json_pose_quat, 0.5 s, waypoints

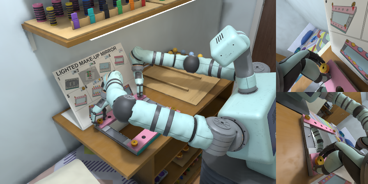R 634 -5 50, 0 1 -100, -57 82 1, 32, tips 14 17 104, 18 62 105, 3 62 106. L 653 279 49, 0 0 -100, -9 -100 0, 32, tips 13 -17 105, 18 -62 105, 3 -61 105. Base. Camera -12 802 754, 53 -64 -56, -79 -61 -5
{"right": {"position": [0.634, -0.005, 0.050], "rotation": [0.000, 0.300, -0.954, -0.004], "gripper": 0.032, "thumb": [0.014, 0.017, 0.104], "index": [0.018, 0.062, 0.105], "middle": [0.003, 0.062, 0.106]}, "left": {"position": [0.653, 0.279, 0.049], "rotation": [0.000, -0.999, 0.043, 0.002], "gripper": 0.032, "thumb": [0.013, -0.017, 0.105], "index": [0.018, -0.062, 0.105], "middle": [0.003, -0.061, 0.105]}, "base": [0.000, 0.000, 0.000]}

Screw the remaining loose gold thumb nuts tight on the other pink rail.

{"right": {"position": [0.634, -0.005, 0.051], "rotation": [0.000, 0.306, -0.952, 0.000], "gripper": 0.022, "thumb": [0.013, 0.022, 0.104], "index": [0.018, 0.057, 0.105], "middle": [0.003, 0.056, 0.106]}, "left": {"position": [0.653, 0.279, 0.050], "rotation": [0.000, -0.999, 0.037, 0.001], "gripper": 0.023, "thumb": [0.012, -0.022, 0.105], "index": [0.018, -0.057, 0.105], "middle": [0.003, -0.056, 0.105]}}
